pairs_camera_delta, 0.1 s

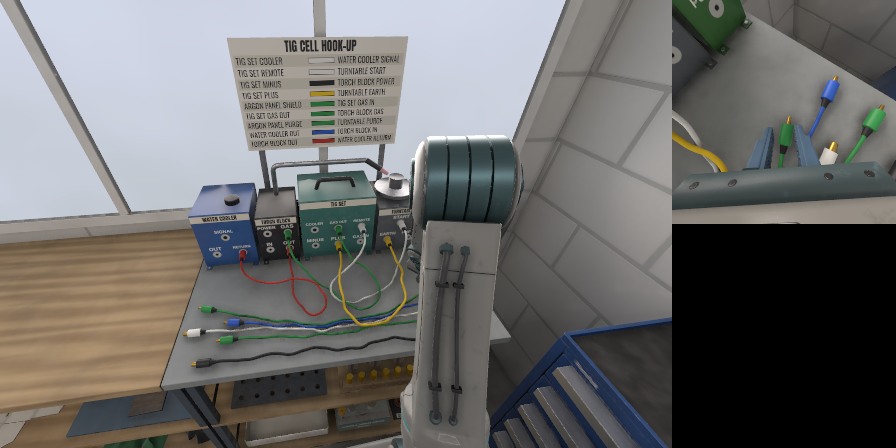R 277 163 807, 32 47 82, 75 40 -53, 26. Base. Head -11 37. Camera 654, 0 -80 -60

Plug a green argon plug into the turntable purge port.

position x=+0 y=+2 z=+1 rotation rx=+0.0 ry=+7.2 rz=+5.4
